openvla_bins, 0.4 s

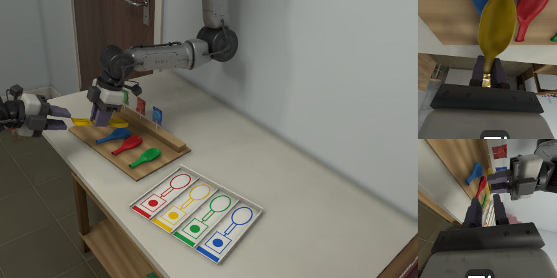R -384 -53 991, 72 7 69, 40 -86 -33, 25. L -304 -54 1053, -36 86 36, 58 51 -64, 17. Base. Camera 1470, 11 -82 -56

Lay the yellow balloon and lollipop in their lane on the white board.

134 117 137 93 95 153 81 171 151 103 139 120 108 1 128 128 128
